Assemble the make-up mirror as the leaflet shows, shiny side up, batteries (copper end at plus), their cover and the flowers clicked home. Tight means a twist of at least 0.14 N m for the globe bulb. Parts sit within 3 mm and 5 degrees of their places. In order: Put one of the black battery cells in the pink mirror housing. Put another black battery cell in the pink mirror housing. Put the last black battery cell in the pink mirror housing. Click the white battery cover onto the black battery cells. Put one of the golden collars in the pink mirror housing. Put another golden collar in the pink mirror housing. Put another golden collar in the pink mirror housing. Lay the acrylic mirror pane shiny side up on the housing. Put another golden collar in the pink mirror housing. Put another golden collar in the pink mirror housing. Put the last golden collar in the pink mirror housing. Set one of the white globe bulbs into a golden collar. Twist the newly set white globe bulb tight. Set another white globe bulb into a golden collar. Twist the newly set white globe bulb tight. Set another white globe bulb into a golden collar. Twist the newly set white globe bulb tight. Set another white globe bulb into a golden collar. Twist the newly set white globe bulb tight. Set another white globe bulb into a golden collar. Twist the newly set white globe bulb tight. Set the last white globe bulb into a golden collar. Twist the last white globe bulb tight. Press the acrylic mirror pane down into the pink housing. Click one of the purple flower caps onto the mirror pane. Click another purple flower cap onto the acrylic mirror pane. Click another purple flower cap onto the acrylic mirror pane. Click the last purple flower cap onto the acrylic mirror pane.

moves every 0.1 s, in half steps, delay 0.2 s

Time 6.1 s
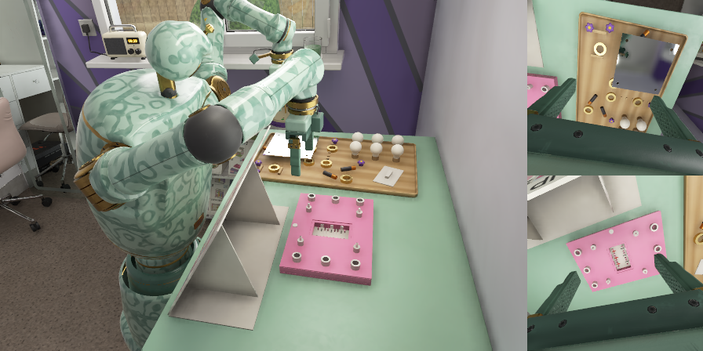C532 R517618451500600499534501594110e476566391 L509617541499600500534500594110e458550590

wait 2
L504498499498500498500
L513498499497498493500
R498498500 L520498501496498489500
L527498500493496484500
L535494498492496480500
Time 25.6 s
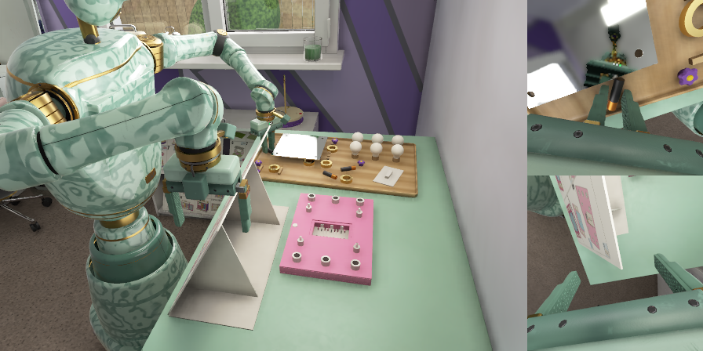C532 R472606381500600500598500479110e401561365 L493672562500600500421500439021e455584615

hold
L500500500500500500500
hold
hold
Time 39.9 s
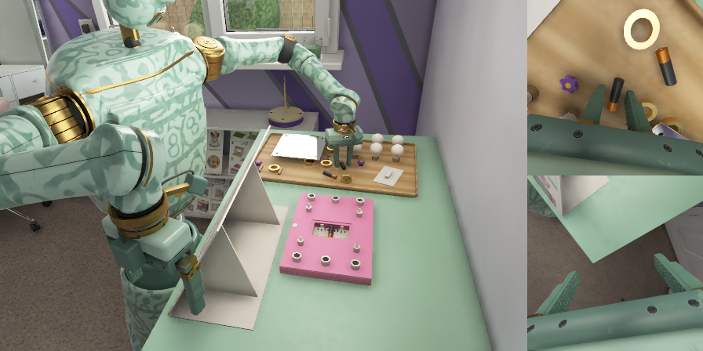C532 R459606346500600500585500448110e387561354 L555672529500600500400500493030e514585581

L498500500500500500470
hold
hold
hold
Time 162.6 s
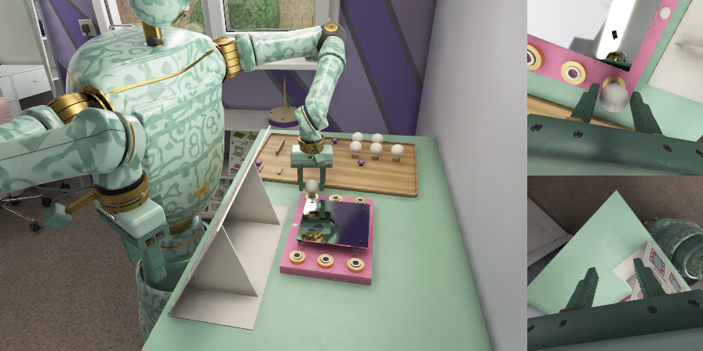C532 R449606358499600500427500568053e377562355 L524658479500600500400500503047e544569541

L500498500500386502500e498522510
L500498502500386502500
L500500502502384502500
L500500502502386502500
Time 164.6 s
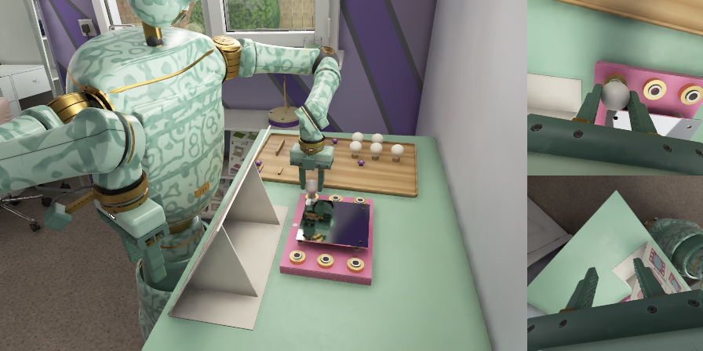C532 R449606358499600500427500568053e377562355 L524658479500600500592500462038e542589548

L500500500500612498500
L500500498500614498500e508468490
L500500498498614498500
L500500498498614498500
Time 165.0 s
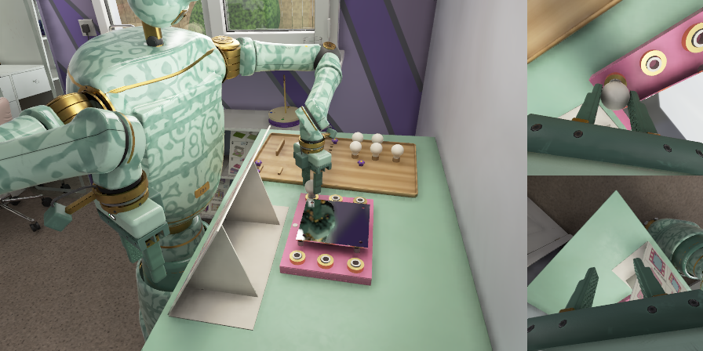C532 R449606358499600500427500568053e377562355 L524658479500600500551501414038e543585547

L500500498498614498500
L498500498496614498500e502474490
L498500498498614498500
L498500496498616498500
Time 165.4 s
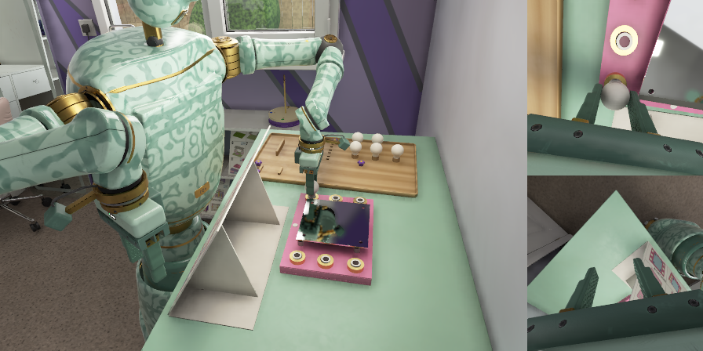C532 R449606358499600500427500568053e377562355 L524658479500600501470501405038e544579545

L498500496498616500500
L498500496498616500500e502472486
L498500496498614498500
L498500496498610498500
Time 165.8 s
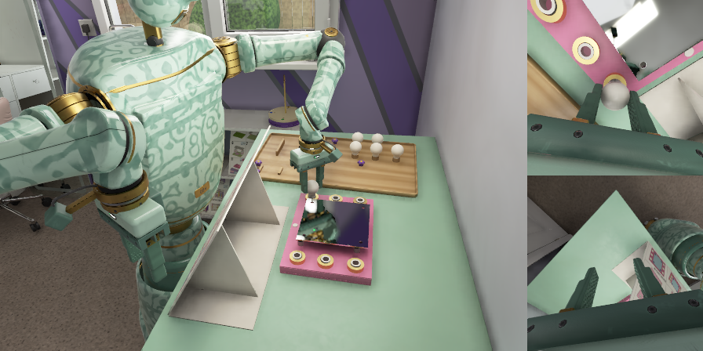C532 R449606358499600500427500568053e377561355 L524658479500600501405500468038e544573542

L498500496498592498500
L498500496498566498500
L498498496498536500500
hold
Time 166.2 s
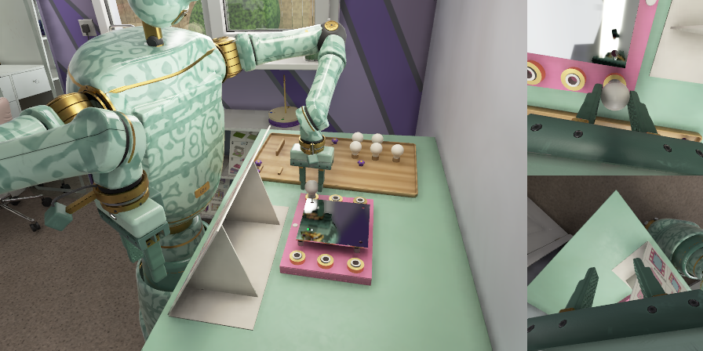C532 R449606358499600500427500568053e377562355 L524658480500600501408499538038e544568540

hold
L500500500500500500500
hold
hold
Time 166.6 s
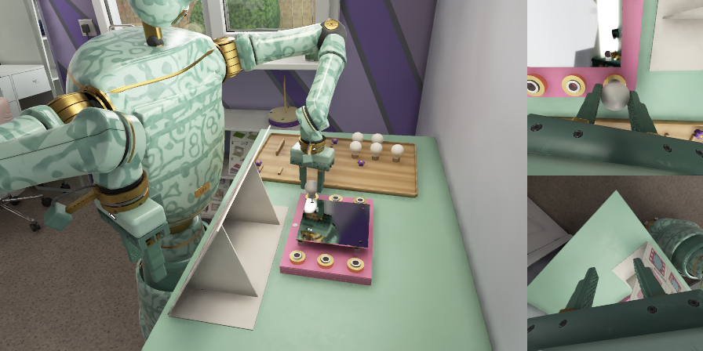C532 R449606358499600500427500568053e377562355 L524658480499600501412499548038e544567539

hold
hold
L500500500500500500500
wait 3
L500500500500500500510
L498498498498500500509
L496498496
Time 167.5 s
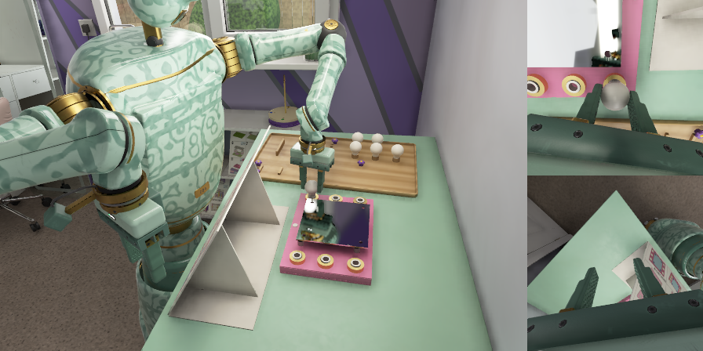C532 R449606358499600500427500568053e377562355 L524658480499600501412499548038e544567539

hold
L498498500500492498500
L500498500500470500500
L500500500500442500500
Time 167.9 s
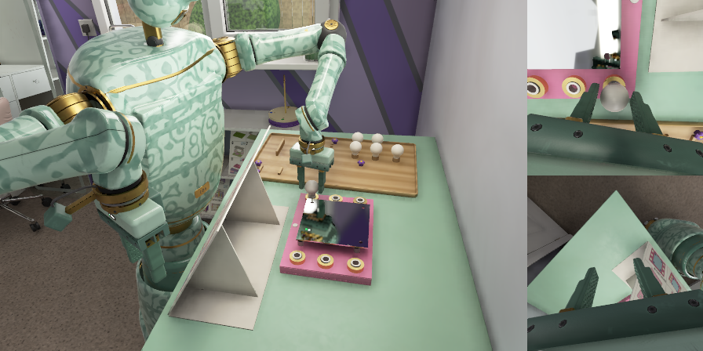C532 R449606358499600500427500568053e377562355 L524658479499600500412499548047e544567539

L500500502500414502500
L500500502500394502500
L500500502500388500500
L500500502500386500500
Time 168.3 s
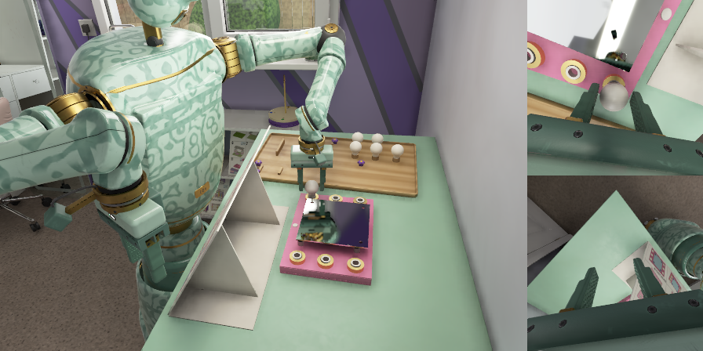C532 R449606358499600500427500568053e377562355 L524658479499600500400499501047e544570541

L500498500500384502500e498522510
L500498500500386502500
L500500500500386502500
L500500502502386502500
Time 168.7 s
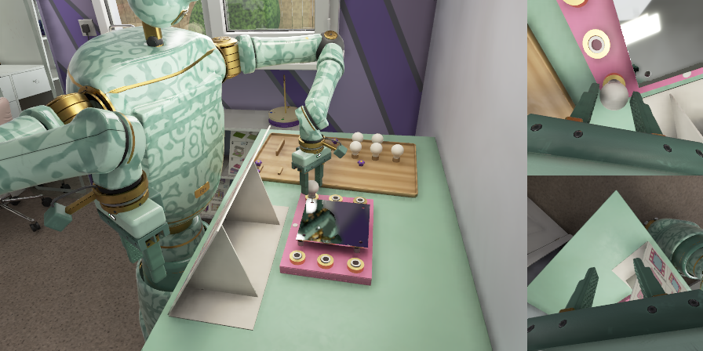C532 R449606358499600500427500568053e377562355 L524658479500600500432500426047e544576544

L500500502502386502500
L500500502500386500500
L498500502500386500500e496522508
L498500502500386502500
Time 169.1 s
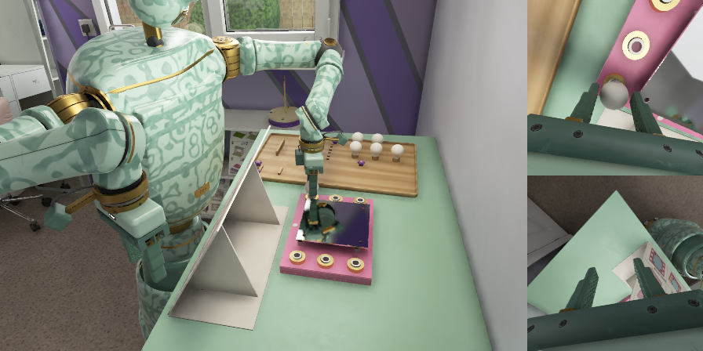C532 R449606358499600500427500568053e377562355 L524658479500600500509500400047e543582546

L500500500500386502500
L500500500500392502500
L500500502500412500500
L500500502500436500486
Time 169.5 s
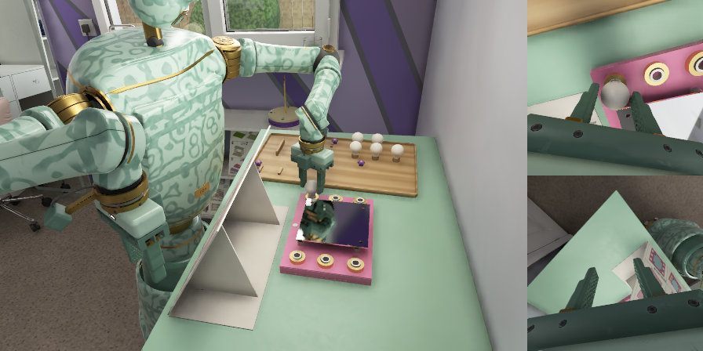C532 R449606358499600500427500568053e377562355 L524658479500600500573500432047e542587548

L500500500500466500500
L500498500
hold
L500498500500508500500
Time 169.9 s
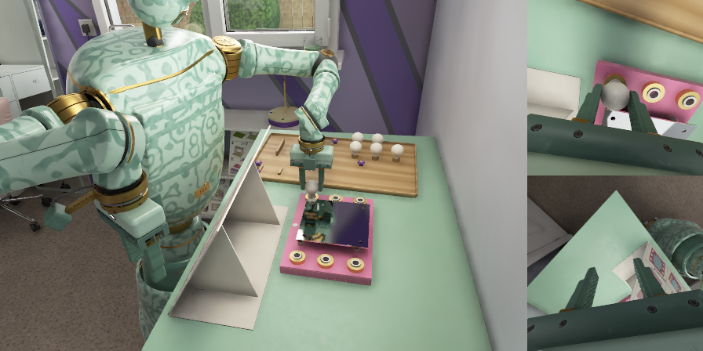C532 R449606358499600500427500568053e377562355 L524658479500600500597500474038e541591549

L500498500500530500500e504484496
L500498500500558500500
L500498500500588498500
L498498500500606498500
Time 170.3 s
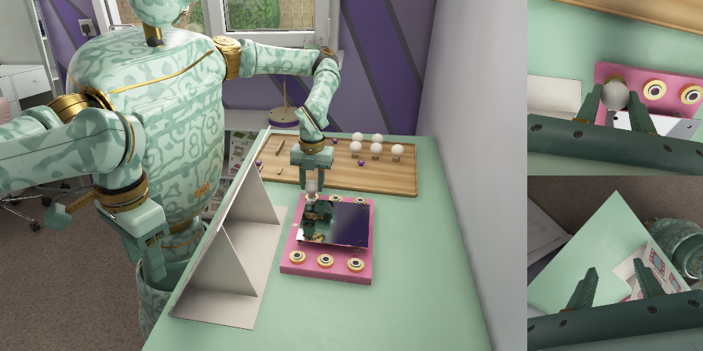C532 R449606358499600500427500568053e377562355 L524658479500600500594500466038e541590549

L498498498500612498500
L498498498500614498500e506472488
L498498498498614498500
L498498498498614498500
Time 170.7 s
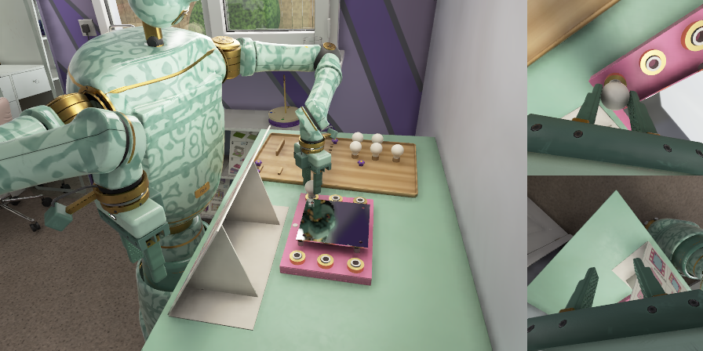C532 R449606358499600500427500568053e377562355 L524658479500600500540500408038e543585547

L498498498498614498500e504472488
L498498498498614498500
L498498498498616500500
L498498498498616500500
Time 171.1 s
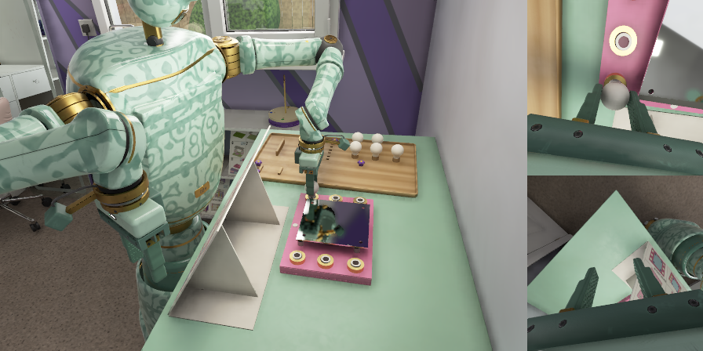C532 R449606358499600500427500568053e377561355 L524658479500600501459501409038e544579545

L498498498498614498500e502470486
L498498498498614498500
L498498496498614500500
L498498496498608498500
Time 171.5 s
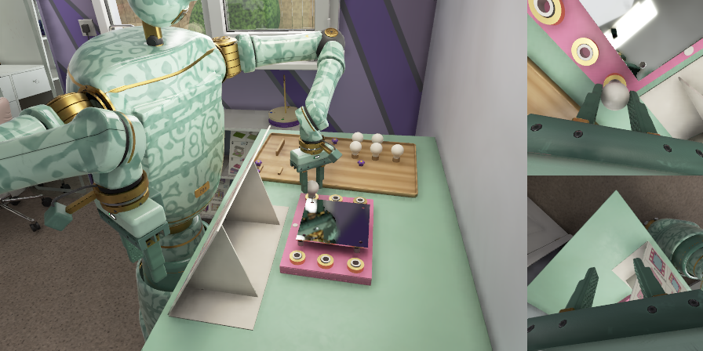C532 R449606358499600500427500568053e377561355 L524658479500600500405500470038e544574543

L498498496498590498500
L498498496498564498500
L498498496498534498500e500486490
hold
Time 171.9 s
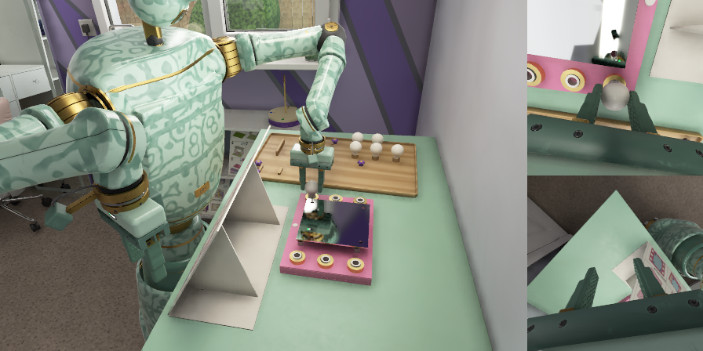C532 R449606358499600500427500568053e377561355 L524658479499600500408499539038e544569540

hold
L498498500500500500500
hold
hold
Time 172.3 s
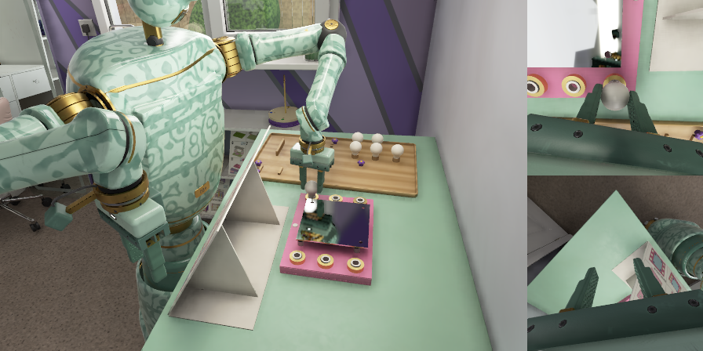C532 R449606358499600500427500568053e377561355 L524659479499600501412499548038e544567539

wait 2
L498498498500500500510
L498496496498500500509
L498496496
hold
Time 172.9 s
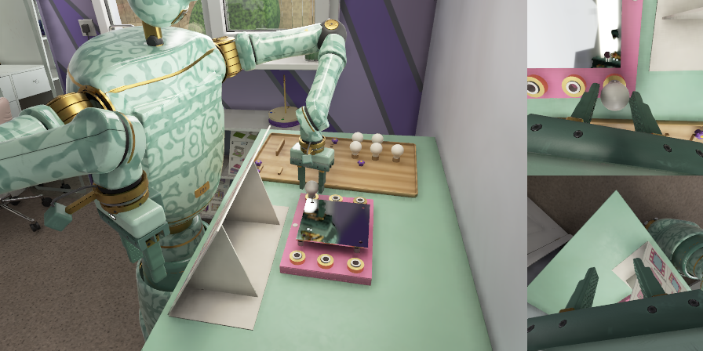C532 R449606358499600500427500568053e377561355 L524658479499600501412499548048e544567539

L498500500500486500500
L500500502500462500500
L500498502500432500500
L500498502500406500500
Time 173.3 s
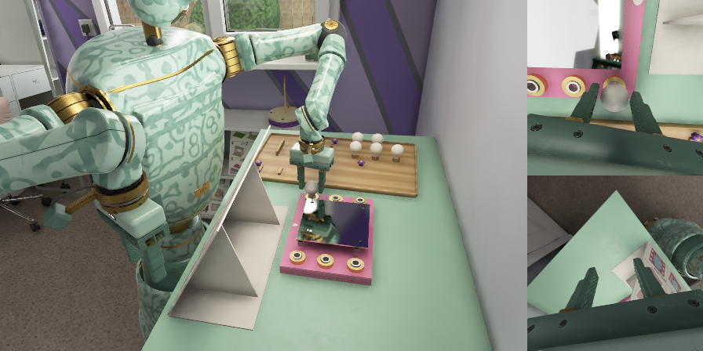C532 R449606358499600500427500568053e377561355 L524658479499600500409500542047e544567539

L500500502502392502500
L500500502502386502500
L500500500500386502500e498524510
L500500500500386500500
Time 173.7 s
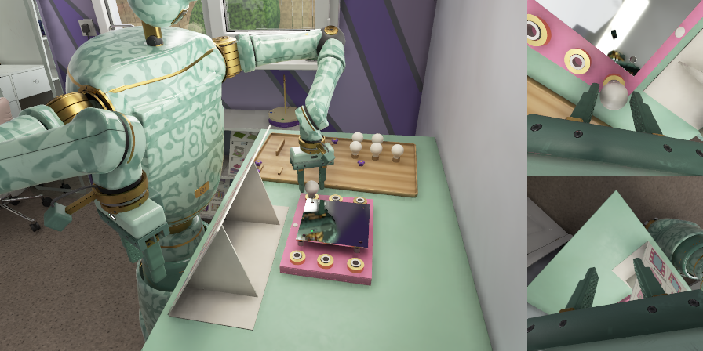C532 R449606358499600500427500568053e377561355 L524658479500600500403500474047e544572542

L500500502500386500500
L500500502500386502500
L500500502500384502500
L500500500500386502500
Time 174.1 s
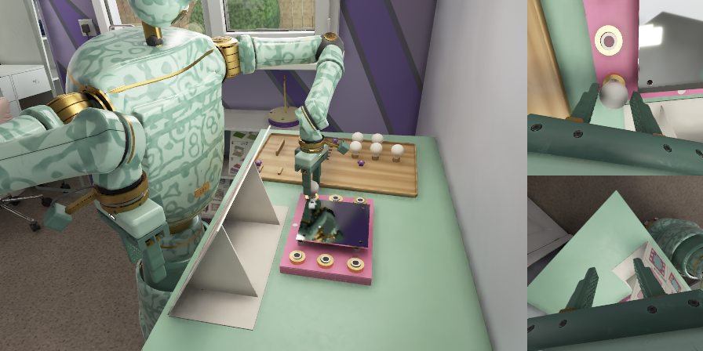C532 R449606358499600500427500568053e377561355 L524658479500600500454500411047e544577544

L500500500500386500500e496520506
L500500502502386500500
L498498502500386502500
L500500500500386502500
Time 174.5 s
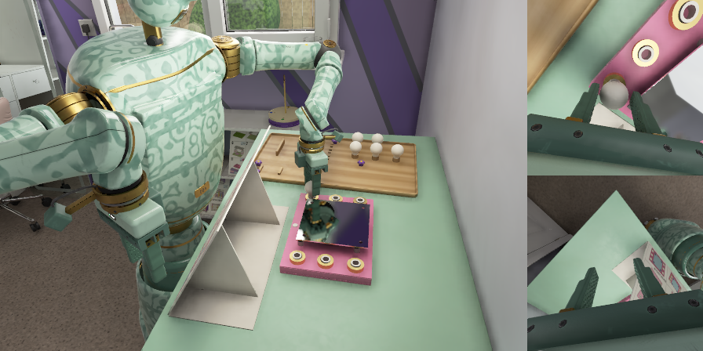C532 R449606358499600500427500568053e377561355 L524658479500600500525500403047e543583547

L500500500500396502500
L500500500500416500500
L500498502500446500487
L498498502500476500500
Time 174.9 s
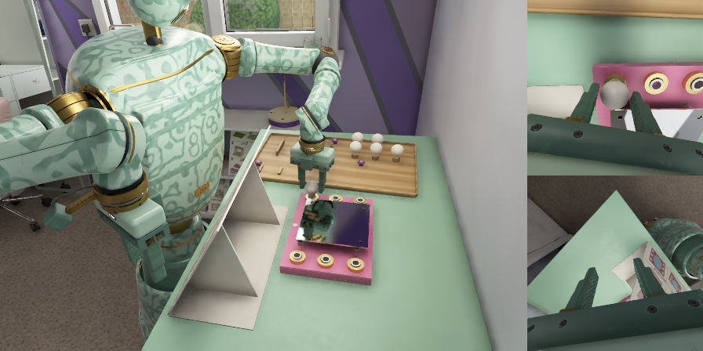C532 R449606358499600500427500568053e377561355 L524658479500600500591500458047e542589548

L500500500
hold
L500500500500512500495
L500500500500532500500e504486496
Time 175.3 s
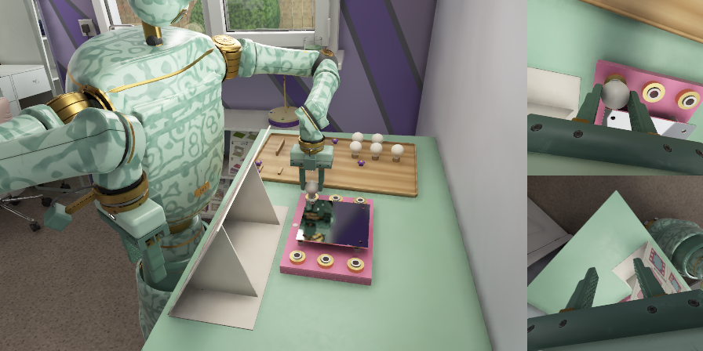C532 R449606358499600500427500568053e377561355 L524658479500600500597500474038e541591549

L500500500500558500500
L500500500500582498500
L500500500500598498500
L500500500500602498500
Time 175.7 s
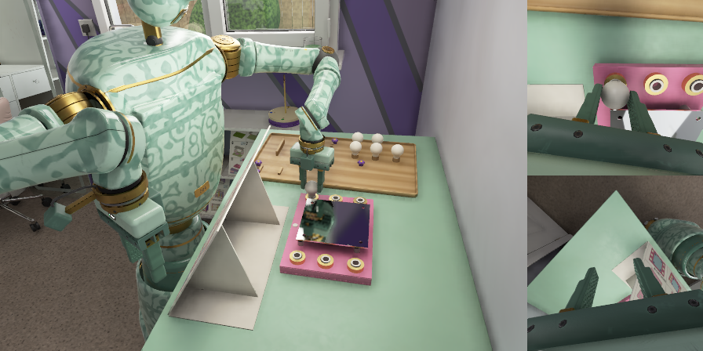C532 R449606358499600500427500568053e377561355 L524658479500600500588500453038e542588548

L500500498498604498500e506472490
L500500498498604498500
L500500498498604498500
L498500498498604498500
